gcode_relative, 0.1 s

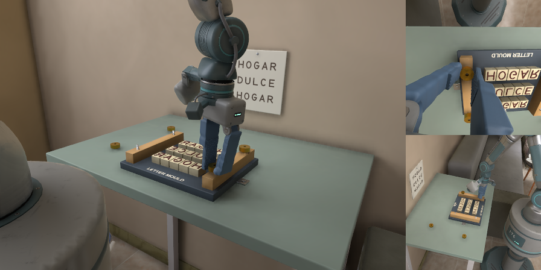R 189 -364 59, 6 3 -100, 89 44 7, 26. Base. Camera -348 -220 311, 92 -22 -32, -22 -97 2

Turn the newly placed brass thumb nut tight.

G91 G1 X-0.7 Y-2.7 Z-0.1 A0.0 B-0.1 C-12.6 S14.8
